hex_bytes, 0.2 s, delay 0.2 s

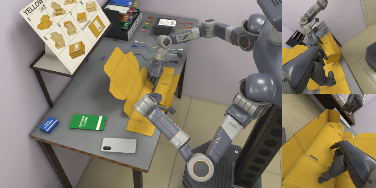R 65 993 1024, -11 99 3, -31 -1 -95, 72, tips 15 -13 123, 15 105 124, 6 43 74, -10 40 67, -21 39 60. L 56 923 770, 3 99 15, -29 15 -95, 26, tips 16 -18 107, 16 -75 107, 6 -43 74, -10 -40 66, -22 -39 59. Base. Camera 1005, -1 73 69, 100 2 0

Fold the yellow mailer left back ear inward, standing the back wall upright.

80080080080080080069D80080080080080080080080080080080080080080080067E96085881A7CC785BC8800800800800800800800800800800800800800800800800800800
